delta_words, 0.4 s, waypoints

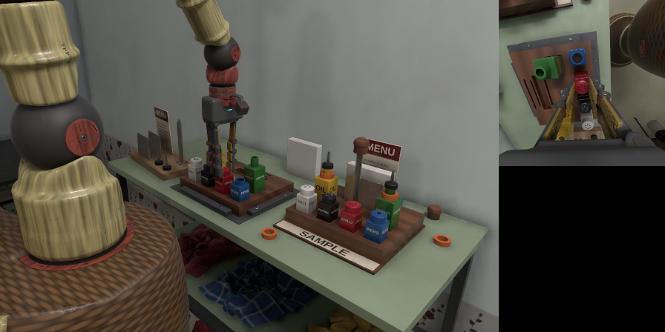R -64 359 901, -1 100 0, -78 -1 -63, 30. Base. Camera 460, 0 37 93, 100 -1 0

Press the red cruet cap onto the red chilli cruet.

R right 1 down 6 tipaway 0 close 9
